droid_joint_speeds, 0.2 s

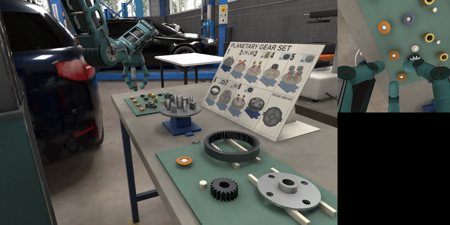R joints -33 12 99 42 -106 104, 347 256 92, 0 0 -100, 54 -84 0, 35, tips 0 -26 153, 22 13 152, -22 13 152. Torso joints 843. Base. Camera -18 -715 318, 45 83 -32, 87 -49 -5

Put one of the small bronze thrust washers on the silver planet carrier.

[0.01, -0.04, -0.29, -0.06, 0.24, -0.23, 0.76, 0.000, 0.000, 0.000, 0.000, 0.000, 0.000, 0.000, 0.000, 0.000, 0.000, 0.000, 0.000, 0.00]
